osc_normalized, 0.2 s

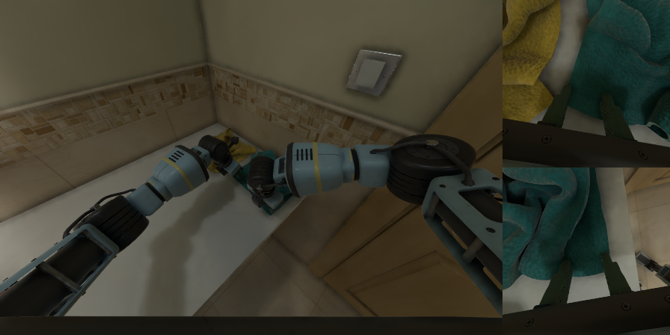R 512 -57 802, 15 -14 -98, -71 -70 0, 41. L 670 61 800, 30 -30 -91, -71 -70 0, 42. Base. Head 0 46. Camera 187 0 1331, 70 0 -72, 0 -100 0

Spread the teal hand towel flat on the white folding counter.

[0.000, 0.000, -0.008, 0.000, 0.000, 0.000, 0.25, 0.004, 0.000, -0.009, 0.000, 0.000, 0.000, 0.24, 0.000, 0.000, 0.000, 0.000, 0.000]
